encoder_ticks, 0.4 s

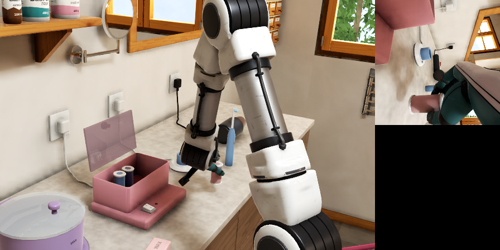R joints 68 25 -14 137 48 -49 -63, 213 -631 88, -71 -25 -65, 14 -97 22, 24, tips 15 24 124, 24 64 125, 7 62 125, -10 41 61. Camera 680 478 624, -30 -90 -32, -95 29 6
2823,2327,1892,3601,2599,1487,1330,24,15,24,124,24,64,125,7,62,125,-10,41,61

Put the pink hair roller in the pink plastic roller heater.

2724,2242,1883,3542,2808,1525,1121,9,16,33,122,23,59,124,6,59,124,-10,42,57
